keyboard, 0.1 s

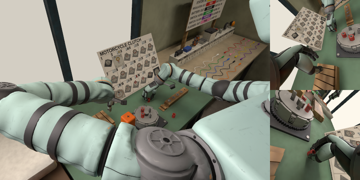R 119 686 729, 1 100 0, -96 0 -28, 10, tips 13 27 104, 20 49 105, 6 49 105. L -77 558 535, 0 100 0, -1 0 -100, 28, tips 13 -19 104, 20 -59 106, 6 -59 105. Base. Camera 709, 4 65 76, 100 -6 0

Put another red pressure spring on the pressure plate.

R> r3 x10
